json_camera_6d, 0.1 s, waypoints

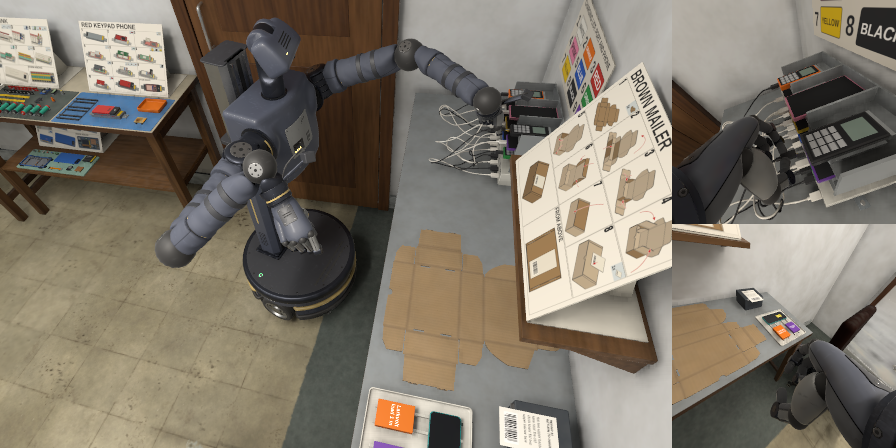R -43 44 957, 38 50 78, 30 73 -62, 13, tips 17 28 106, 17 67 108, 6 43 74, -10 40 66, -22 39 60. L 519 -297 1300, 40 62 67, -16 77 -62, 0, tips 19 -36 106, 20 -56 108, 6 -45 62, -11 -43 55, -22 -42 51. Base. Camera 1804, -6 -63 -77
{"right": {"position": [-0.043, 0.044, 0.957], "rotation": [0.873, -0.470, -0.127, 0.301, 0.726, -0.618], "gripper": 0.013, "thumb": [0.017, 0.028, 0.106], "index": [0.017, 0.067, 0.108], "middle": [0.006, 0.043, 0.074], "ring": [-0.010, 0.040, 0.066], "little": [-0.022, 0.039, 0.060]}, "left": {"position": [0.519, -0.297, 1.300], "rotation": [0.905, -0.139, -0.403, -0.157, 0.770, -0.619], "gripper": 0.000, "thumb": [0.019, -0.036, 0.106], "index": [0.020, -0.056, 0.108], "middle": [0.006, -0.045, 0.062], "ring": [-0.011, -0.043, 0.055], "little": [-0.022, -0.042, 0.051]}, "base": [0.000, 0.000, 0.000]}

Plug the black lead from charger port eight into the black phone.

{"right": {"position": [-0.044, 0.044, 0.958], "rotation": [0.873, -0.470, -0.127, 0.301, 0.726, -0.618], "gripper": 0.014, "thumb": [0.017, 0.027, 0.106], "index": [0.017, 0.068, 0.107], "middle": [0.006, 0.044, 0.073], "ring": [-0.010, 0.040, 0.066], "little": [-0.021, 0.039, 0.060]}, "left": {"position": [0.522, -0.296, 1.299], "rotation": [0.903, -0.152, -0.403, -0.147, 0.771, -0.620], "gripper": 0.000, "thumb": [0.020, -0.044, 0.102], "index": [0.020, -0.047, 0.102], "middle": [0.006, -0.044, 0.063], "ring": [-0.010, -0.043, 0.056], "little": [-0.022, -0.042, 0.051]}, "base": [0.000, 0.000, 0.000]}
